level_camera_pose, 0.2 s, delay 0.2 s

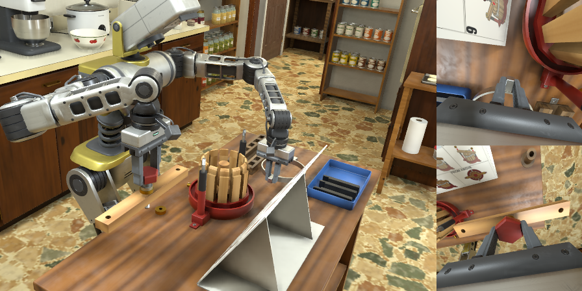R -127 485 832, 0 100 0, -50 0 -87, 48. L 225 697 1219, 0 100 -1, -83 0 55, 16. Base. Camera 764, 3 44 90, 100 -7 0
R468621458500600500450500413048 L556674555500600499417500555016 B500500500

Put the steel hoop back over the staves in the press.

R468621458500600500450500413038 L545647551501600501458500591000
